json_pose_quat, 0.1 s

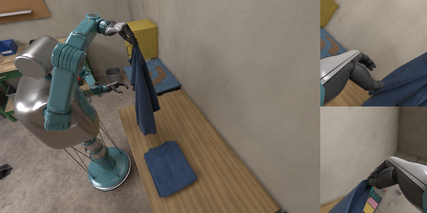R 473 -117 1596, 52 -46 -72, 34 -66 67, 0, tips 16 40 125, 22 49 125, 5 45 124. L 386 73 1182, 56 -82 -4, -83 -56 0, 47, tips 15 -16 125, 21 -78 125, 4 -78 125. Base. Camera 299 -811 1924, 26 61 -75, 91 -41 -2
{"right": {"position": [0.473, -0.117, 1.596], "rotation": [0.316, 0.890, 0.261, 0.199], "gripper": 0.000, "thumb": [0.016, 0.040, 0.125], "index": [0.022, 0.049, 0.125], "middle": [0.005, 0.045, 0.124]}, "left": {"position": [0.386, 0.073, 1.182], "rotation": [0.322, 0.638, -0.338, 0.613], "gripper": 0.047, "thumb": [0.015, -0.016, 0.125], "index": [0.021, -0.078, 0.125], "middle": [0.004, -0.078, 0.125]}, "base": [0.000, 0.000, 0.000]}

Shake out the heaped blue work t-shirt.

{"right": {"position": [0.470, -0.122, 1.596], "rotation": [0.326, 0.902, 0.214, 0.182], "thumb": [0.021, 0.080, 0.102], "index": [0.017, 0.021, 0.110], "middle": [0.005, 0.034, 0.117]}, "left": {"position": [0.378, 0.064, 1.182], "rotation": [0.311, 0.643, -0.325, 0.620], "thumb": [0.015, -0.015, 0.124], "middle": [0.004, -0.077, 0.125]}}
